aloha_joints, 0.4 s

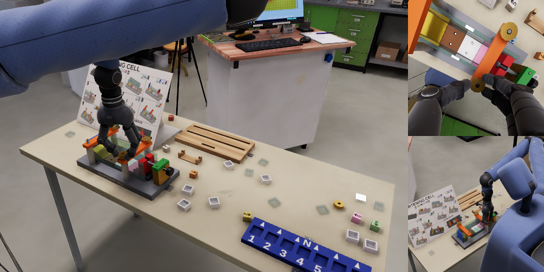R joints 109 46 -122 139 -70 -5 -114, 505 -236 137, 1 -3 -100, 39 -92 3, 19, tips 0 -21 176, 15 20 177, -15 22 178. Torso joints 785. Base. Camera -103 -864 727, 75 40 -53, 48 -88 2
[1.901, 0.802, -2.123, 2.420, -1.225, -0.086, -1.996, 0.13, 0.000, -0.021, 0.176, 0.015, 0.020, 0.177, -0.015, 0.022, 0.178, 0.785, 0.000, 0.000, 0.000]

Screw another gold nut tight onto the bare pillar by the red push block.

[1.896, 0.808, -2.111, 2.405, -1.229, -0.056, -1.239, 0.03, 0.000, -0.009, 0.172, 0.015, 0.012, 0.174, -0.015, 0.010, 0.174, 0.784, 0.000, 0.000, 0.000]
